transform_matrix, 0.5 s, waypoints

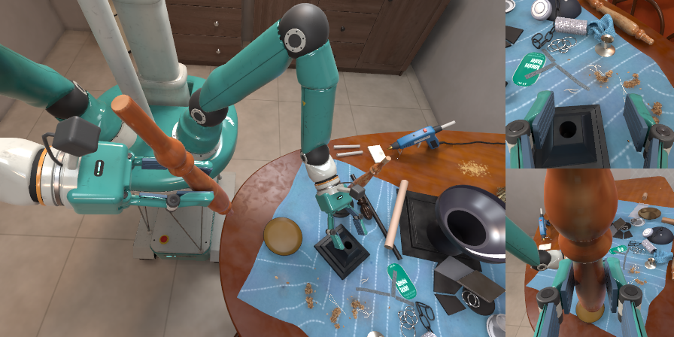R 433 251 1252, -17 93 -32, 98 14 -11, 28. L 378 583 900, 77 43 -46, 51 -86 5, 66. Camera 595 310 1552, -53 3 -85, -3 100 5
right matrix: 0.059 0.984 -0.167 0.433 0.330 0.139 0.934 0.251 0.942 -0.110 -0.316 1.252; gripper: 0.028
left matrix: 0.378 0.511 0.772 0.378 0.272 -0.858 0.435 0.583 0.885 0.046 -0.463 0.900; gripper: 0.066

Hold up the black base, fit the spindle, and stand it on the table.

right matrix: -0.075 0.989 -0.127 0.433 0.341 0.145 0.929 0.243 0.937 0.027 -0.348 1.271; gripper: 0.000
left matrix: 0.427 0.586 0.689 0.352 0.309 -0.810 0.498 0.595 0.850 0.000 -0.527 0.873
